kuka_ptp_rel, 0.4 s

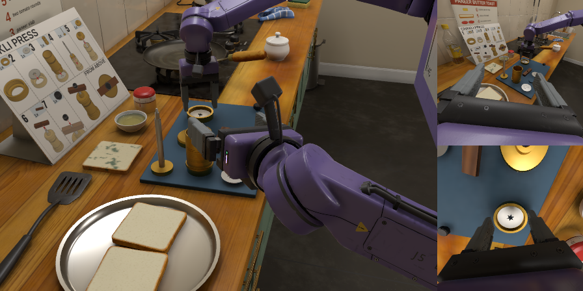R joints 102 19 52 58 96 82 -108, 639 -185 56, 0 0 -100, 92 40 0, 66. L joints 140 111 48 121 -24 -55 126, 472 300 287, 55 -82 -17, -83 -54 -13, 94. Torso joints 772. Base. Camera 371 846 616, 17 -82 -55, -98 -20 -1

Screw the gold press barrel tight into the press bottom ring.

R: PTP_REL {A1 4.32, A2 -6.95, A3 3.00, A4 2.73, A5 0.02, A6 4.02, A7 5.19}
R: GRIP(74.2)
L: PTP_REL {A1 0.04, A2 -0.17, A3 -0.10, A4 -0.04, A5 -0.01, A6 0.16, A7 -0.04}
